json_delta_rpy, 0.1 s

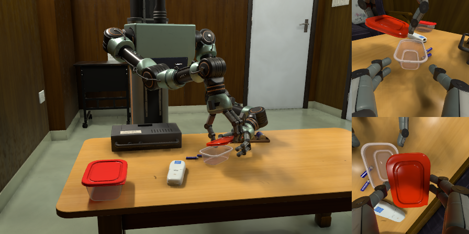R 715 -59 99, 27 7 -96, 89 35 28, 79, tips 0 -50 146, 12 46 146, -12 46 147. L 635 11 29, 35 -88 -31, -93 -37 0, 80, tips 0 48 145, 12 -47 146, -12 -50 146. Base. Camera 1532 -639 420, -87 43 -24, 44 90 0

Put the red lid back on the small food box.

{"right": {"grip": 0.51}, "left": {"position": {"x": -3.5, "y": 9.1, "z": 2.6}}}
